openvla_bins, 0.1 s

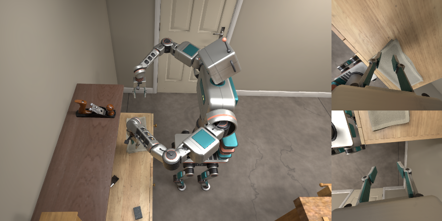R -216 -126 1846, -7 65 76, -99 8 -15, 70. L -222 243 1588, -10 60 80, -73 -59 35, 38. Camera 1474, 6 -65 -76

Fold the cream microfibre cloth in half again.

128 127 128 128 128 128 125 132 127 128 128 141 145 72
